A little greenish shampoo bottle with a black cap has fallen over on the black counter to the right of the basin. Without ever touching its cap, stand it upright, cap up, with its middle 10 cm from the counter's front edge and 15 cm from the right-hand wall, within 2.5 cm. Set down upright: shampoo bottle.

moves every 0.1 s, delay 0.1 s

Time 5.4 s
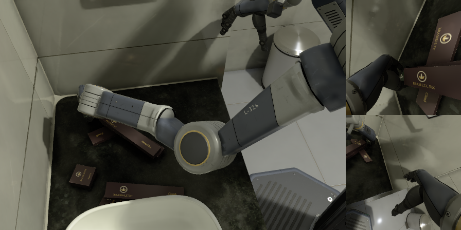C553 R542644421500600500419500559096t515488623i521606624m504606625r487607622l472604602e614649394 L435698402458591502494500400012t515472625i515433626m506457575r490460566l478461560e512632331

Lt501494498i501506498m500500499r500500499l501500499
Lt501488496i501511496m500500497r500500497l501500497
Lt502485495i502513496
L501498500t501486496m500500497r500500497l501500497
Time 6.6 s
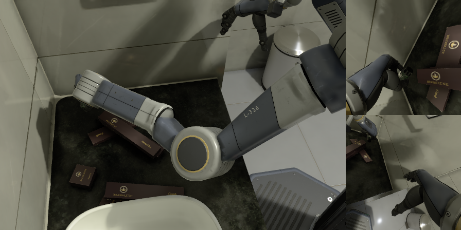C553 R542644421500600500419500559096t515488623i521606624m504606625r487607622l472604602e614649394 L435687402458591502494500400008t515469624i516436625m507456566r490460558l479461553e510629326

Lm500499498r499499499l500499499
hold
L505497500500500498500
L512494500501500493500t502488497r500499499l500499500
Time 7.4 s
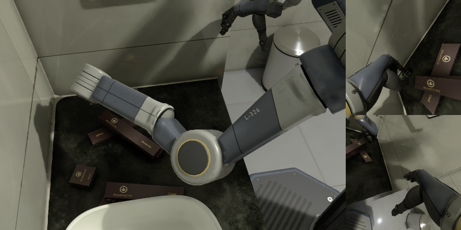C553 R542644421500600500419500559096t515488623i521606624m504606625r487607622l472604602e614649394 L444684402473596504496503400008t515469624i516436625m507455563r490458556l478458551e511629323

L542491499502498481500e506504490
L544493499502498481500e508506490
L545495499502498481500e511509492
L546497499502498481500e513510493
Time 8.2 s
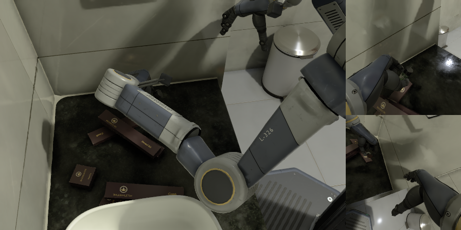C553 R542644421500600500419500559096t515488623i521606624m504606625r487607622l472604602e614649394 L483681401529595510507508401008t515469624i516436625m507455563r490458556l478458551e522637316

L540510499501498481500
L536513499502498481500
L532516499502497481500e515510502
L528519499502497481500
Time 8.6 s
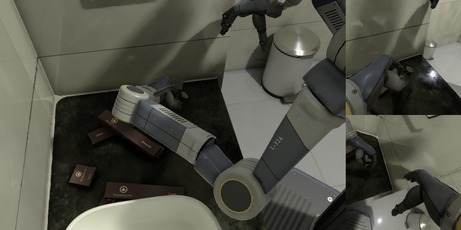C553 R542644421500600500419500559096t515488623i521606624m504606625r487607622l472604602e614649394 L501684401554583513512508401008t515469624i516436625m507455563r490458556l478458551e531643316

L523521499502498482500
L518522499502498484500
L511519499501499488500
L505513500
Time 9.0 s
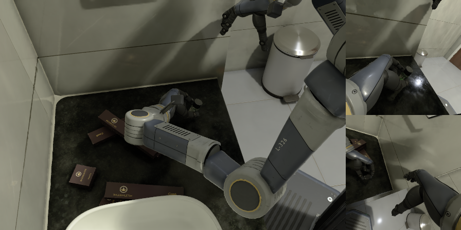C553 R542644421500600500419500559096t515488623i521606624m504606625r487607622l472604602e614649393 L512693400574565518518507402008t515469624i516436625m507455563r490458556l478458551e535647318

L500508500
L497506499
L497504499
hold
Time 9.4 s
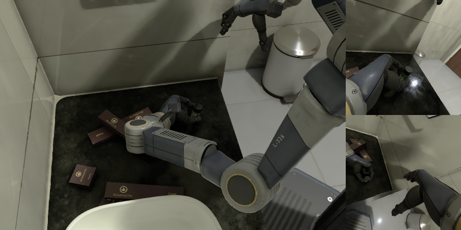C553 R542644421500600500419500559096t515488623i521606624m504606625r487607622l472604602e614649393 L512697400577561518519506402008t516469624i516436625m507455563r490458556l478458551e534646321

hold
L501499500
L501499500500500500500
L501500500
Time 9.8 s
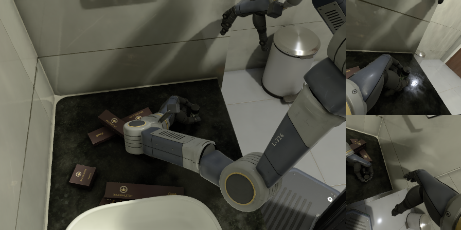C553 R542644421500600500419500559096t515488623i521606624m504606625r487607622l472604602e614649393 L512697400577561518519506402008t517469624i516436625m507455563r490458556l478458551e533646321

hold
L501499500
hold
hold
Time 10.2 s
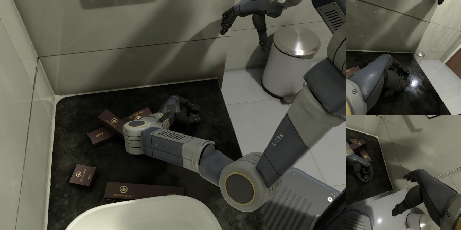C553 R542644421500600500419500559096t515488623i521606624m504606625r487607622l472604602e614649393 L512697400577561518518506402008t517468624i516436625m507455563r490458556l478458551e533646321

hold
Lt500488496r500499499
Lt500494499i501505499r500499500
Lt500501500i500499500r500501500
Lt500502500i500498500r500501500
Lt500503500i500498500
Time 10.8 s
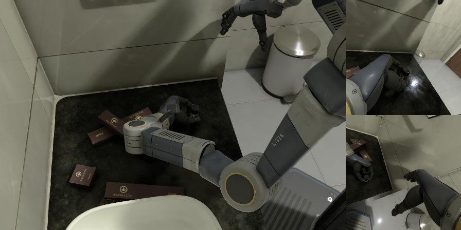C553 R542644421500600500419500559096t515488623i521606624m504606625r487607622l472604602e614649393 L512697400577561518519506402009t516469624i516435625m507455563r490458556l478458551e533646321

Lt500503500i500497500
Lt500508500i500493500m500501503r500501502l500501502
Lt499507500i499495500m500500506r500501506l501502503
Lt499506500i499496500m500500506l501502506
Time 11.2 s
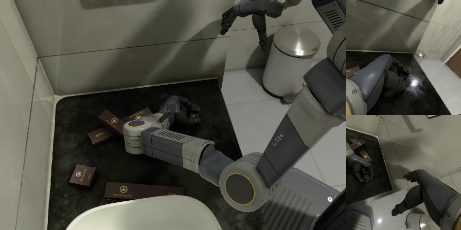C553 R542644421500600500419500559096t515488623i521606624m504606625r487607622l472604602e614649393 L512697400577561518519506402015t516474624i516431625m507456564r490459557l478458552e533646321

Lm500500506l500500504
Lm500501505r500500502l500500503
L497498499r500500502l500500502
L491497498m500500502r500500502
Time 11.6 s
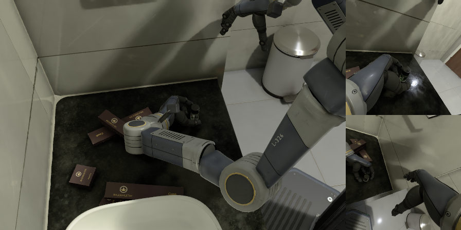C553 R542644421500600500419500559096t515488623i521606624m504606625r487607622l472604602e614649393 L512697400577561518519506402023t516479624i515427625m507456572r490459562l478460557e533646321

L482491496r500500502
L474482494r500500502l500500501
L472474493
L474470493
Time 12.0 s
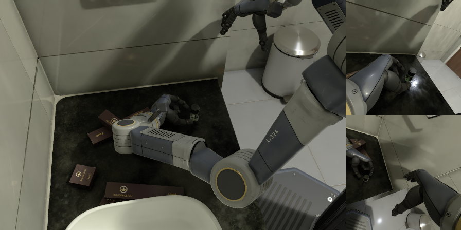C553 R542644421500600500419500559096t515488623i521606624m504606625r487607622l472604602e614649393 L504693398577561518518506402023t516480624i515427625m507456574r490460565l478460559e527643322

L479470494l501501501
L484472496
L490481498
L497491499
